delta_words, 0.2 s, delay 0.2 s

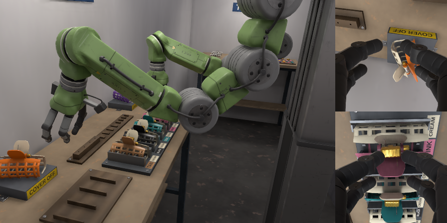R -32 374 1074, 0 100 0, 97 0 -26, 19, tips 18 -15 147, 18 20 148, -18 29 147, -18 -29 147. L -259 313 657, -29 92 25, -25 17 -95, 20, tips 19 18 147, 18 -18 147, -18 -40 147, -18 41 147. Base. Camera 1333, 2 35 94, 100 -4 0

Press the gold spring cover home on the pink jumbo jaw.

R right 0 close 19t500507499i500487499m500500500r500500500 L right 0 close 1t500500500i500500500m500500500r500500500 B500500500
